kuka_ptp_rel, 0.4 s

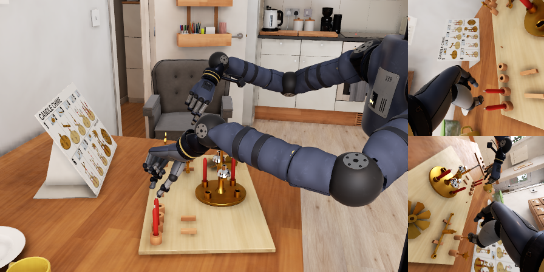R joints 53 46 -38 87 88 -70 -69, 626 -236 186, 43 3 -90, 8 99 7, 19, tips 15 23 124, 15 70 126, 6 43 74, -10 40 66, -21 39 60. L joints 66 36 -67 81 56 -48 -20, 705 164 137, 43 21 -88, -55 83 -7, 13, tips 15 -27 125, 15 -66 125, 6 -43 74, -10 -40 66, -21 -39 60. Torso joints 642. Base. Camera 582 1019 592, 1 -94 -35, -100 -1 1

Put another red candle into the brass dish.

R: PTP_REL {A1 0.03, A2 -0.04, A3 -0.02, A4 -0.05, A5 -0.01, A6 -0.01, A7 -0.01}
R: GRIP(19.1)
L: PTP_REL {A1 -0.76, A2 -0.12, A3 -0.12, A4 -0.44, A5 -0.42, A6 0.85, A7 -0.12}
